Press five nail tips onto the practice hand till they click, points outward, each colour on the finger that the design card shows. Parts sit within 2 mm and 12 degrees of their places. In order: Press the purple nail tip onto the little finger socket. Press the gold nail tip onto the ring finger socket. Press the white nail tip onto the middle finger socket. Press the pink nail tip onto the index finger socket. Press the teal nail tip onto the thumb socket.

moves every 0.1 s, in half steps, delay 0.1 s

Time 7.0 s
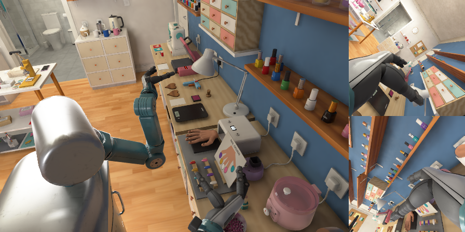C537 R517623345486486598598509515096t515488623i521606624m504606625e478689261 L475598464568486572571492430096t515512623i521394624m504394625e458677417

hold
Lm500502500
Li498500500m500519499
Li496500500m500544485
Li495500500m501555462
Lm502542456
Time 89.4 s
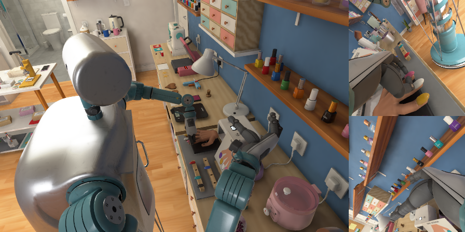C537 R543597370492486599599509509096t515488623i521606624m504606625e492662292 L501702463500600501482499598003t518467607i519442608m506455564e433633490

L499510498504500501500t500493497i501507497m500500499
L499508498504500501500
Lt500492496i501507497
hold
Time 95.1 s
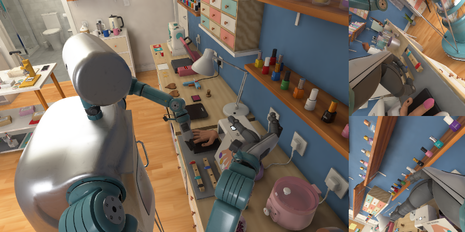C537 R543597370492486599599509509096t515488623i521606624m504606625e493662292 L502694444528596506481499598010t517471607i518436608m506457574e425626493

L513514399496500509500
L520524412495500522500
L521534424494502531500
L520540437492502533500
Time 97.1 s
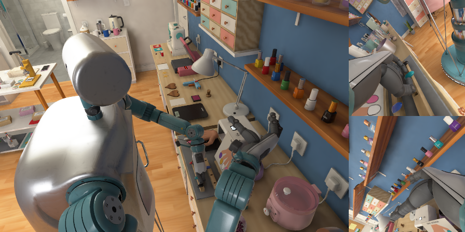C537 R543597370492486599599509509096t515488623i521606624m504606625e492662292 L507711410501600498482502598009t517471606i518437607m506457574e446654472

Lt500498499
Lt500498500i500501500m500500497
Lm500500497
Li500499500m500500497
Li500498501
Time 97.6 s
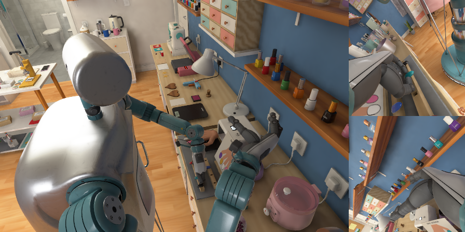C537 R543597370492486599599509509096t515488623i521606624m504606625e492662292 L507712410501600498482502598005t517468605i518439607m506457569e446654472

Lt501501501m500499500
L500502500498500501500m500500502
Lt500501501
Lm500500502
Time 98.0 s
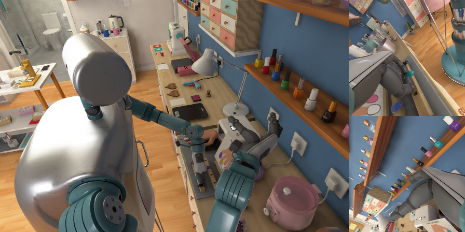C537 R543597370492486599599509509096t515488623i521606624m504606625e492662292 L508712410500600498481502598006t518468606i518438607m506457570e446654472

hold
Lm500500501
Lm500500501
hold
Li500502500m500500501
Lt500499500i500504500m500500499
Lt500498499i500504499m500500497
L500496500i500503499
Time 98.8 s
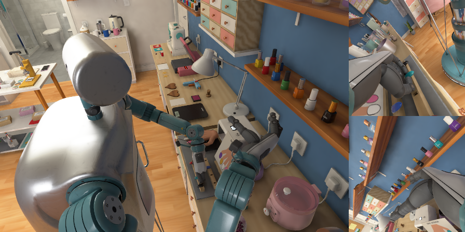C537 R543597370492486599599509509096t515488623i521606624m504606625e492662292 L507712410500600498481502598004t518468605i518441607m507456570e446654472

L502490499t500498500i500503500m500500497
L502482499t500498500m500500497
L500480500m500500497
L500486500t501497499i501503499
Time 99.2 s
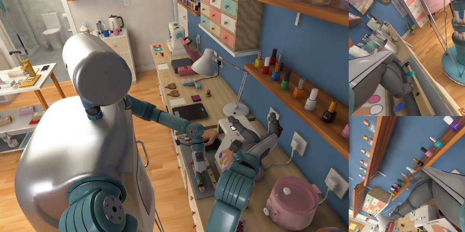C537 R543597370492486599599509509096t515488623i521606624m504606625e492662292 L508709410500600498482502598003t518467606i518442608m507456567e447654473

Lm500499498
hold
L500500500t500496498i500504498
hold
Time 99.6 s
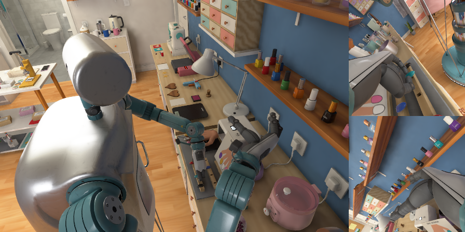C537 R543597370492486599599509509096t515488623i521606624m504606625e492662292 L508708410500600498481502598003t518466606i519442608m507455564e447653473

L499490504501500498500
L499474511502500493500
L499460521504500484500
L498454532506500476500
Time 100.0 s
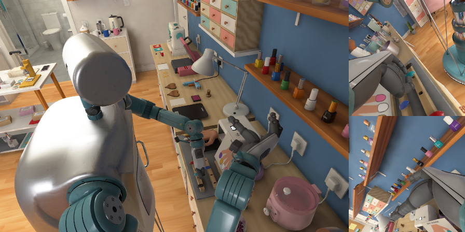C537 R544597370492486599599509509096t515488623i521606624m504606625e492662292 L508704411504600499482502598003t518466606i518442608m507455564e446652475

L500456546506500469500
L500462556506500467500
L506470569507500471500
L512476584506500478500
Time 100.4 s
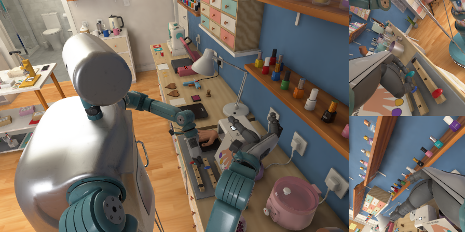C537 R543597370492486599599509509096t515488623i521606624m504606625e492662292 L509695424528596504482501598003t518466606i518442608m507455564e435642485

L521484594
L526492599502500506500
L530500591499498521500
L531506577496498530500
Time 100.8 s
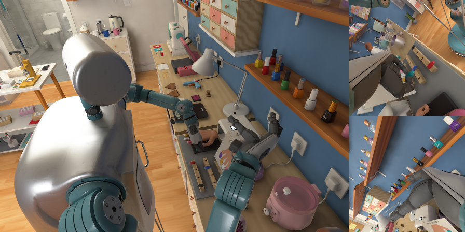C537 R543597370492486599599509509096t515488623i521606624m504606625e492662292 L514693444526596506481499598003t518466606i518442608m507455564e434635489

L529512563494500533500
L527516553496500530500
L521516542497500526500
L514514529499500519500
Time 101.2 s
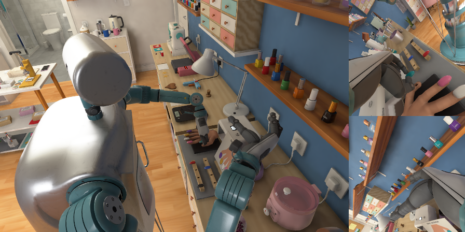C537 R544597370492486599599509509096t515488623i521606624m504606625e492662292 L518696455505600501482500598003t518466606i518442608m507455564e445638485

L508510516499500513500
L504506507
hold
hold
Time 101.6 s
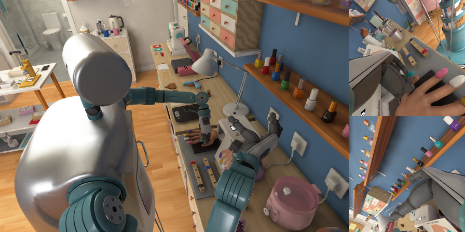C537 R543597370492486599599509509096t515488623i521606624m504606625e492662292 L519697457499600501482499598003t518466606i518442608m507455564e449639484

hold
L498512499
L495522497
L495522497
L498516501
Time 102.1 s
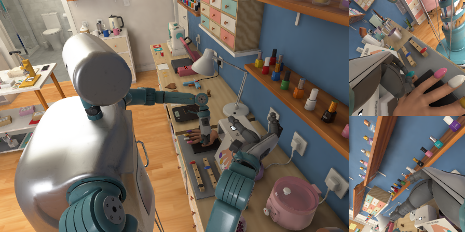C537 R543597370492486599599509509096t515488623i521606624m504606625e492662292 L519699457499600501482499598003t518466606i518442608m507455564e449639484

hold
hold
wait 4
L499502498
L499504498
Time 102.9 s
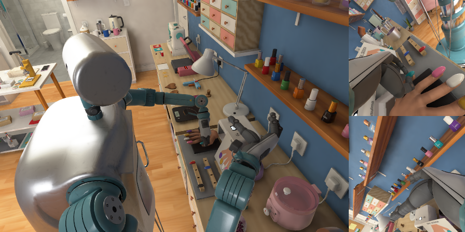C537 R543597370492486599599509509096t515488623i521606624m504606625e492662292 L518701457499600501482499598003t518466606i518442608m507455564e449640483

L500506500502500499500
L500506500
Lt499497499
hold
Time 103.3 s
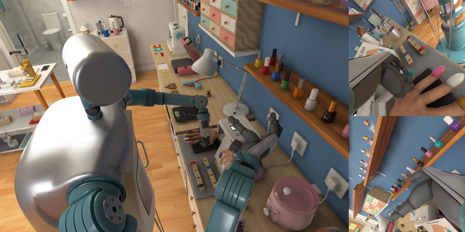C537 R543597370492486599599509509096t515488623i521606624m504606625e492662292 L518702457500600502482498598003t518466606i518442608m507455564e449640483

Lt499496498
hold
hold
L498506501502500501500t501494497i501506497
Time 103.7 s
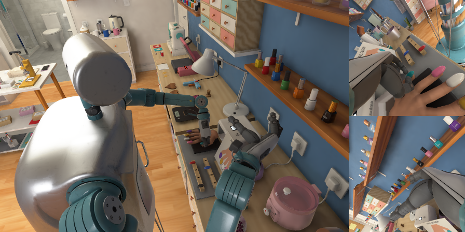C537 R544597370492486599599509509096t515488623i521606624m504606625e492662292 L519702457500600502482498598003t517466606i518442607m507455564e449640483

L498510501504500501500t501493497i501507497m500500499
Lt501492496
hold
hold
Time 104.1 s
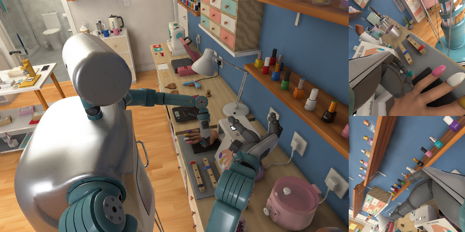C537 R543597370492486599599509509096t515488623i521606624m504606625e492662292 L519703457500600504481496598003t517466606i518442607m507455564e449640483

L496512499502500501500t502491496i502508496
L496516499504500501500t502489495i502510495
Lm500499499
L494514500t502489494
